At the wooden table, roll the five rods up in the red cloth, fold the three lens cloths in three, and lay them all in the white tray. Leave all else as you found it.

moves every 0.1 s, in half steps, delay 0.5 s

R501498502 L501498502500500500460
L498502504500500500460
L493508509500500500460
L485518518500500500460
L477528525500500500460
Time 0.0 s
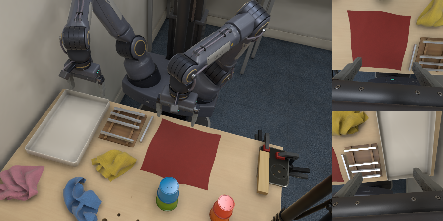C549 R444695438500600500405500530110e439632516 L525697411500600500405500530110e581628464

L466538534500502500460
L461546539500500500466
L456550544
L456550544
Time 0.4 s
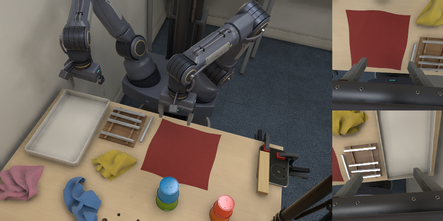C549 R444695438500600500405500530110e439632516 L523698412500600500405500530075e581628464

L456552547498502501500
L456552547
L456554544
L459558540
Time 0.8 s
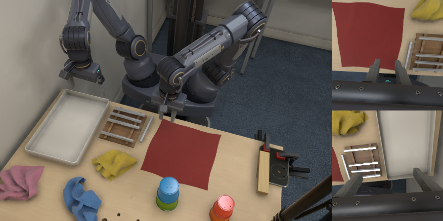C549 R444695438500600500405500530110e439632516 L515708420500600500405500530026e577628463

L466562534
L476564526
L485560518
L493554511
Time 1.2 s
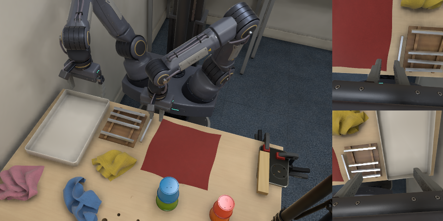C549 R444695438500600500405500530110e439632516 L505719429500600499405500531026e570629461

L499540505
L501528502
L500514500
hold
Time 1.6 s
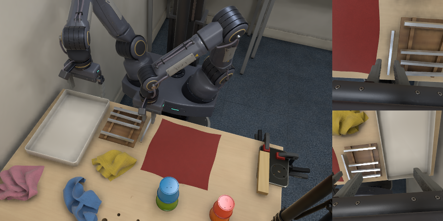C549 R444695438500600500405500530110e439632516 L500732434500600500405500531026e561631457

hold
L503498501
hold
hold
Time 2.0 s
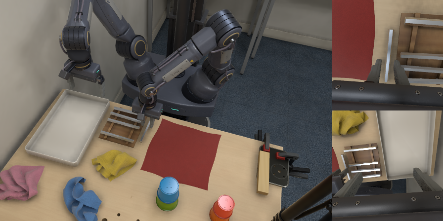C549 R444695438500600500405500530110e439632516 L499739435500600500405500531026e558633455

L504498502
hold
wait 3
L503502501500502500500
L503506501
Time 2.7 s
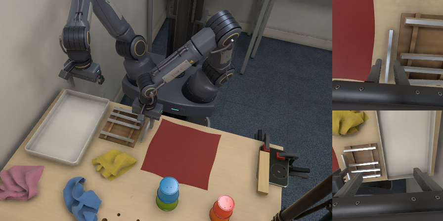C549 R444695438500600500405500530110e439632516 L499739435500600500405500531026e558632455

L502508499
L500510500
L500510500
L501510502
L503510501
L503510501
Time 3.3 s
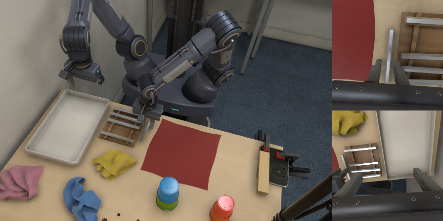C549 R444695438500600500405500530110e439632516 L500740435500600500405500532026e558633455

L502510499
L500512500
L501512502501500502500
L501510502
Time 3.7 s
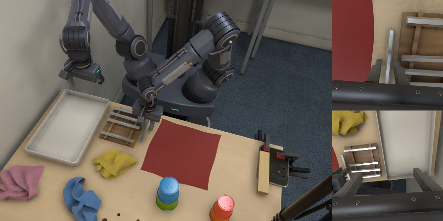C549 R444695438500600500405500530110e439632516 L499743435500600500405500532026e556634454

L501510502
L501508502
L501498502
hold
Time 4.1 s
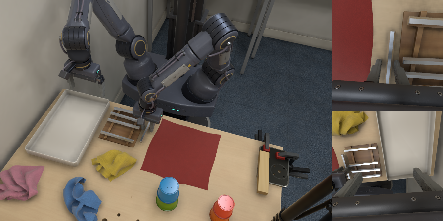C549 R444695438500600500405500530110e439632516 L499745435500600500405500531026e555634453

hold
hold
hold
hold
L501498502500500500474
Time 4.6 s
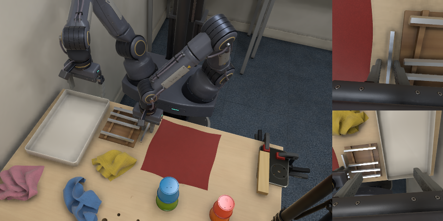C549 R444695438500600500405500530110e439632516 L499746435500600500405499531026e555635453

L498498501
hold
L497498502499500498500
hold
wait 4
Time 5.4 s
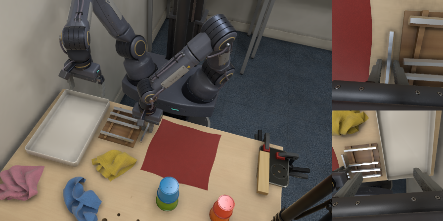C549 R444695438500600500405500530110e439632516 L499746435500600500405500532013e554635453

R501498502500500500460 L503496501
R501498502500500500460 L503492501
R503498501500500500460 L503488501
R503498501500498500460 L503484501
R501498502500494500460 L503478501
R501500502500488500460 L504474500
R501500502500480500463 L506470499500504500500
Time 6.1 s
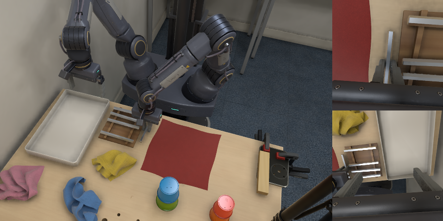C549 R444695438500600500405500530110e439632516 L499746435501600500405501531013e554635453

R503498501500474500500 L509468495500510500500
R503498501498470501500 L517466493500518500500
R503498501498468501500 L523468489500526500500
R504500502500466500500 L529472486500532500500
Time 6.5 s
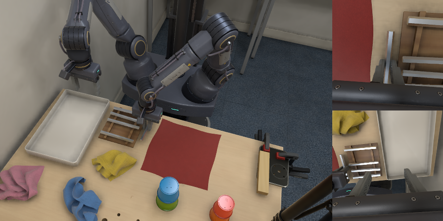C549 R444695438500600500403500526048e438632516 L499741435501600500405501531013e557633454

R505502504500466500500 L532478484500532500500
R510506506500466500500 L536484481502534499500
R517510509500468500500 L537488480500534500500
R523514512500468500500 L538494478500534500500
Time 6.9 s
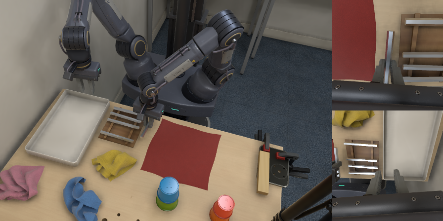C549 R444695438500600500400500508026e438632516 L502736433500600500408500540013e563632456

R528520516500466500500 L539498479500536500500
R534524519500466500500 L539500479500536500500
R540528521500468500500 L539500479500534500500
R545532522500466500500 L538498478500534500500
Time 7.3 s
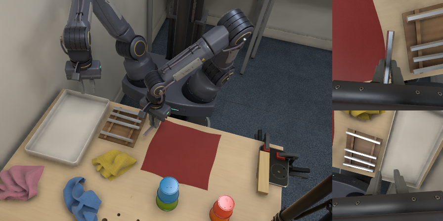C549 R446696438500600500401500483026e438632516 L508731429501600500421500561013e570631456

R544532523500466500500 L536498479500534500500
R544532523500466500500 L538498478500536500500
R544532523500466500500 L539500479500536500500
R544532523500468500500 L539502479500534500500
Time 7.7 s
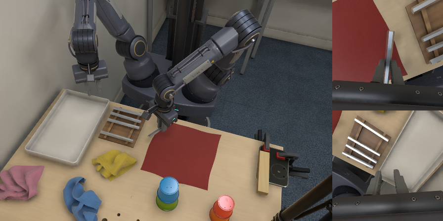C549 R452701442500600500408500460026e439631518 L516731425500600500439500579013e576631455

R545534522500468500500 L539502479498534501500
R543536521500466500500 L537506480498536501500
R539540519500466500500 L533512481500536500500
R536542518499466498500 L529520483500536500500
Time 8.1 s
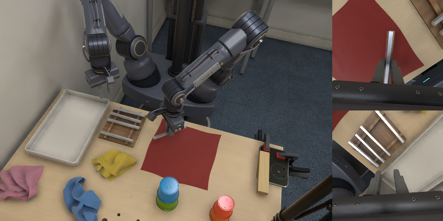C549 R462709446500600500422500437026e440631519 L525731419500600501464500593013e581632455

R534546515499466498500e482512473 L525524488500536500500
R526546513500468500500 L518526494500534500500
R521548508500468500500 L509526495499534498500
R517544506500470500500 L503522498498532501500
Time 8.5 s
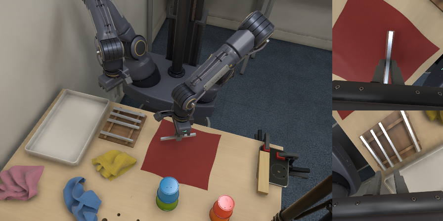C549 R469716450500600501437500422026e440631517 L531732416500600500485500599013e585632455

R513538506500476500500 L503520501498526501500
R510532506500482500500 L503516501500520500500
R507526505499488498500 L501514502500514500500
R505518501499494498500 L500510500500508500500
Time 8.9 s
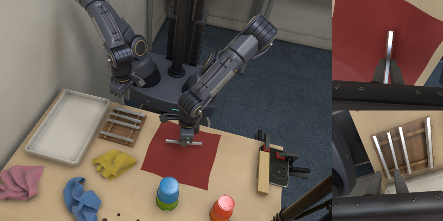C549 R476726453500600501458500409026e436634510 L536738413500600501511499599013e586634452

R501510502498498501500 L501506502
R501504502
hold
hold
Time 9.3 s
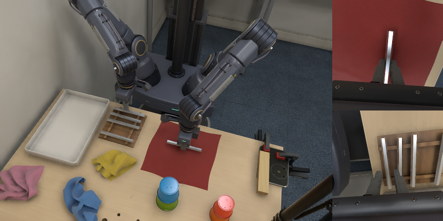C549 R478734454500600501473501404026e434636504 L536742413500600500528500596013e586636450

hold
L499498503
R501498502
hold
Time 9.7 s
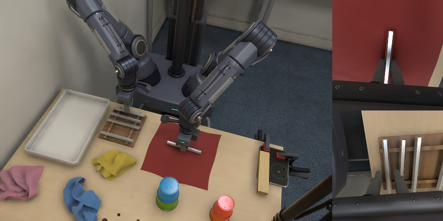C549 R479736454500600500475500403026e434637503 L536743413500600500530500595013e586636449

L498498501
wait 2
L501500502
L501502502
L501504502
L501506502
L501506502
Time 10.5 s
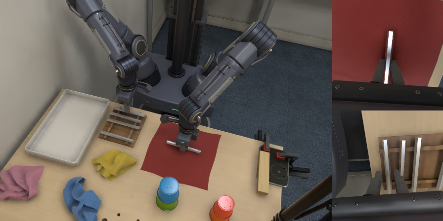C549 R479736454500600500475500403026e434637504 L536743413500600500530500595013e586636449

L501508502
L501508502
L501506502
L501504502
L501498502
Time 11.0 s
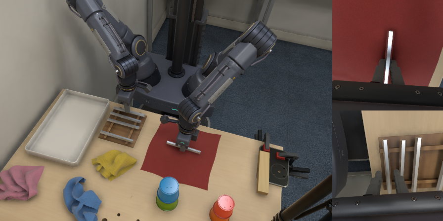C549 R479736454500600500475500403026e434637504 L536744413500600500530500595013e585636448

hold
hold
hold
hold
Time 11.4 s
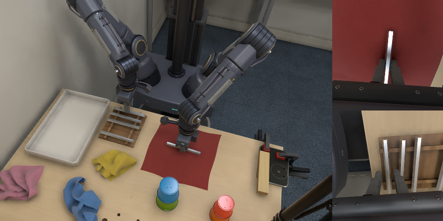C549 R479736454500600500475500403026e434637504 L536746413500600500530500595013e585637447

hold
R501500502 L499500503500500500517
R501502502
R500506500
R500508500 L500498500
R502510499 L502490499
R503510501500502500500 L503482501
R501512502 L505468501
